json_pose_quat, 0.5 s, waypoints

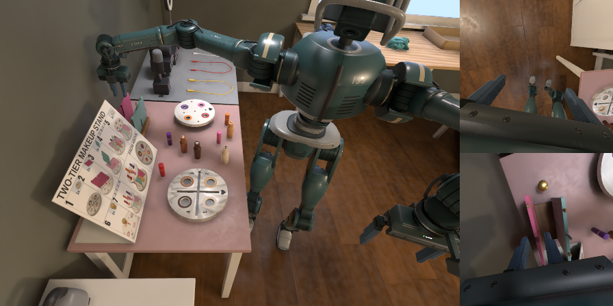R 103 -792 188, -2 -1 -100, -27 96 0, 29. L 514 188 324, 0 0 -100, 0 -100 0, 110. Base. Camera 833 -130 836, -66 -14 -74, -30 95 8
{"right": {"position": [0.103, -0.792, 0.188], "rotation": [0.012, 0.138, -0.990, 0.002], "gripper": 0.029}, "left": {"position": [0.514, 0.188, 0.324], "rotation": [0.000, -1.000, 0.000, -0.001], "gripper": 0.110}, "base": [0.000, 0.000, 0.000]}

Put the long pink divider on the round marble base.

{"right": {"position": [0.107, -0.793, 0.065], "rotation": [0.010, 0.138, -0.990, 0.001]}}
